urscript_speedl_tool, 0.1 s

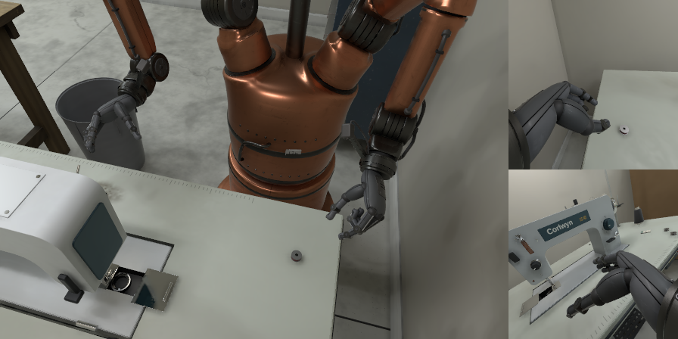R -289 515 531, 29 33 -90, -95 0 -30, 81, tips 13 -10 103, 18 89 104, 3 90 105, -11 90 102. L 164 530 335, -69 67 -28, -30 9 95, 20, tips 13 -16 105, 13 -62 105, 5 -36 62, -8 -34 55. Camera 626, 2 75 66, 100 -2 0

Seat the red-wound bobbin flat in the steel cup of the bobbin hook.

speedl(in_tool([0.000, 0.000, 0.000, 0.00, 0.00, 0.00]), a=5) # right
rq_move(0) # right
set_thumb([0.000, 0.000, 0.000]) # right
set_index([0.000, 0.000, 0.000]) # right
set_middle([0.000, 0.000, 0.000]) # right
set_ring([0.000, 0.000, 0.000]) # right
speedl(in_tool([-0.007, -0.009, 0.063, -0.41, -0.47, 0.31]), a=5) # left
rq_move(205) # left
set_thumb([0.001, -0.027, -0.010]) # left
set_index([0.000, 0.038, -0.010]) # left
set_middle([0.000, 0.000, 0.000]) # left
set_ring([0.000, 0.000, 0.000]) # left
